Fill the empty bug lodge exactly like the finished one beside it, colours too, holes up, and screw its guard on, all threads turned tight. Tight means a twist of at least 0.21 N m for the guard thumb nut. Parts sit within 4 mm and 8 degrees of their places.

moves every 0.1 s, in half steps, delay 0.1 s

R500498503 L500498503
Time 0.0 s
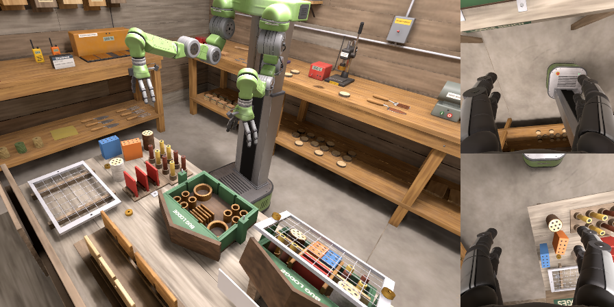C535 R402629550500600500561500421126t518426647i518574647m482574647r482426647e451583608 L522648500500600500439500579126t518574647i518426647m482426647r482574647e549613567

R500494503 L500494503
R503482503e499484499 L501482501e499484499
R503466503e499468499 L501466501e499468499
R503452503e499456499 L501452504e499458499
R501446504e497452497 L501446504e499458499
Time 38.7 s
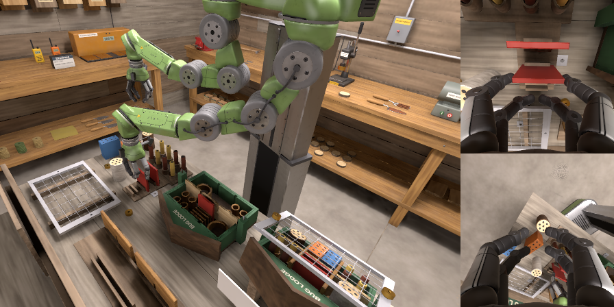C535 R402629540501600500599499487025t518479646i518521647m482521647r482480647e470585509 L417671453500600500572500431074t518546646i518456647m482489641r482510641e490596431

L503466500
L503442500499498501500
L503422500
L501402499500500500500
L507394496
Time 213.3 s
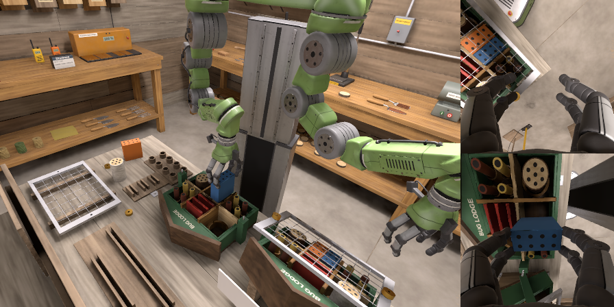C535 R504650429500600500569500572077t519452647i518545647m482545647r482453647e477608498 L619629349500600500600500506069t519543647i518457647m482457647r482543647e583595412

R499524501500502503500
R500540503
R501552501
R500558500
R500554500
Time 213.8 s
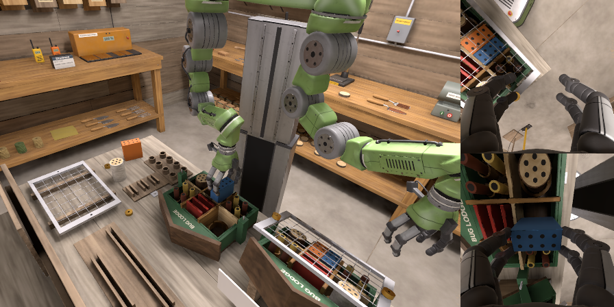C535 R504660429499600501570500572077t519452647i518545647m482545647r482453647e477612498 L619629349500600500600500506069t519543647i518457647m482457647r482543647e583595412

R499540501
R500524503
R500510503
hold
hold
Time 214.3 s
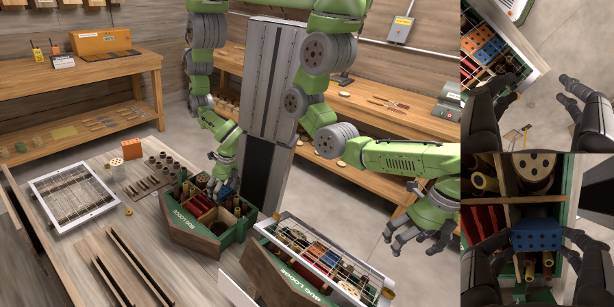C535 R504668428499600500570500572077t519452647i518545647m482545647r482453647e476615499 L619629349500600500600500506069t519543647i518457647m482457647r482543647e583595412

R499500501t499515499i501477497m501477497r501526497
Rt500505500i500492500m500492500r500509500
Rt500499500i500501500m500501500r500499500
Rt500499500i500501500m500501500r500499500
Rt500498500i500501500m500501500r500499500
Rt500498500i500502500m500502500r500498500
Rt500497500i500502500m500503500r500497500
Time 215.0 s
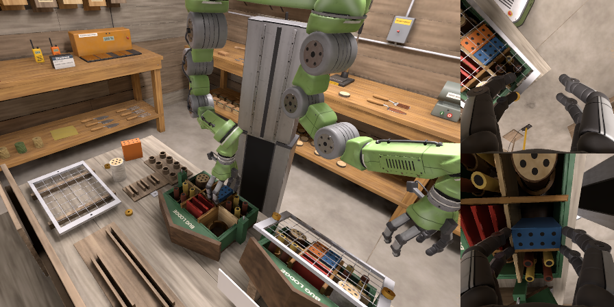C535 R504668428499600500570500572082t519450647i518548647m482548647r482451647e477615499 L619629349500600500600500506069t519543647i518457647m482457647r482543647e583595412

Rt500499500i500502500m500502500r500498500
Ri500502500m500502500
Ri500502500
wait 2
R500496503
R500486503
R497470503
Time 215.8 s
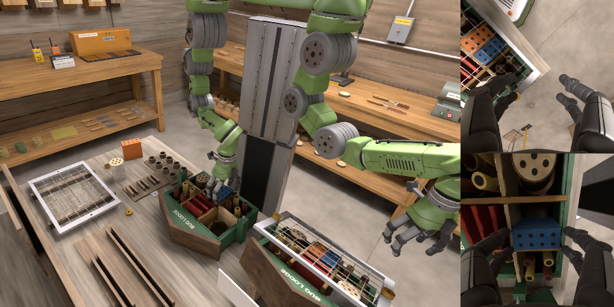C535 R504667428499600500570500572087t519449647i518551647m482551647r482449647e477615499 L619629349500600500600500506069t519543647i518457647m482457647r482543647e583595412

R490446495500502500500
R481432482500504500500t500498500i500503500m500503500r500497500
R454450453500504500500t500497500i500504500m500504500
R424480426500504500500i500503500r500497500
R409496413500506500500
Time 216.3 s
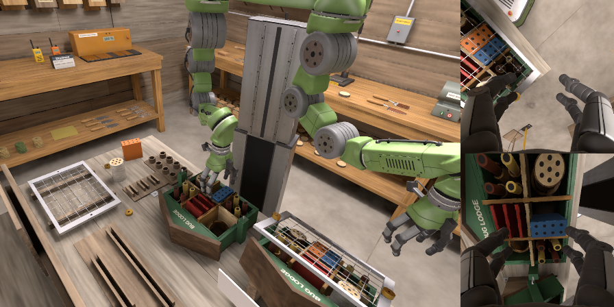C535 R497655421499600500571500570092t519446647i518554647m482553647r482447647e479611495 L619629350500600500600500506069t519543647i518457647m482457647r482543647e583595412

R404500414499506501500
R394500429499504501500
R383500450499504501500
R378500483499506501500
R376498514498506504500
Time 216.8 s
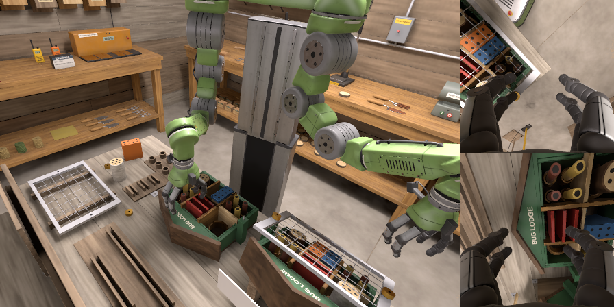C535 R470655403500600501574499567093t519446647i518554647m482554647r482446647e482610478 L619630349500600500600500506069t519543647i518457647m482457647r482543647e583595412

R380500541498506504500
R385500558499506501500
R388500568
R391500571500504503500
R394502577501506501500
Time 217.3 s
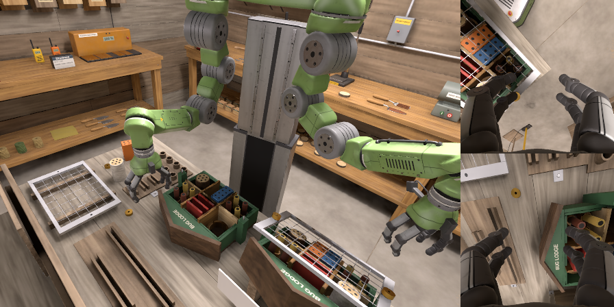C535 R439654415500600499578500563093t519446647i518554647m482554647r482446647e479609479 L619629350500600500600500506069t519543647i518457647m482457647r482543647e583595412

R399502582501506501500
R407500591501506501500
R415500600
R425500607500504503500
R433502613500506503500
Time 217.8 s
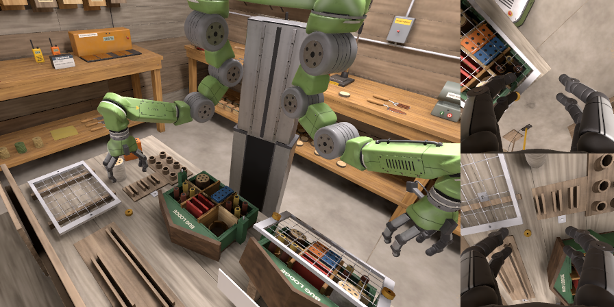C535 R414654438501600499580500559093t519446647i518554647m482554647r482446647e477607480 L619629349500600500600500506069t519543647i518457647m482457647r482543647e583595412

R443502618501506501500
R454500621503506500500
R463500625
R468502628501504501500
R472502629501506501500
